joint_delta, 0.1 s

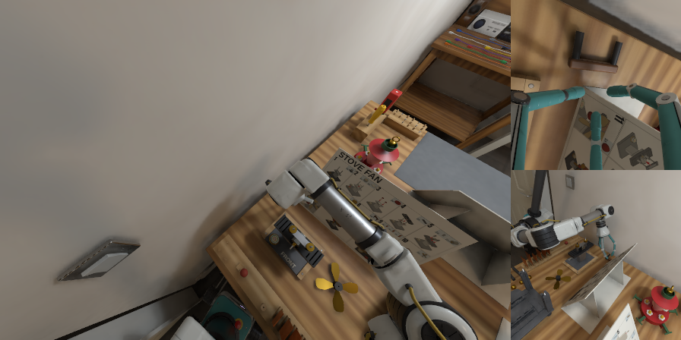R joints 142 18 -97 90 -89 92 -85, 686 17 71, 41 -13 -90, 82 -39 43, 36, tips 0 -25 199, 21 12 200, -21 13 199. Torso joints 84. Base. Camera 393 31 750, 39 26 -89, 54 -84 -1

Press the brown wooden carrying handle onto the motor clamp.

R481485506434539518681501i500500500m500500500 B500500500
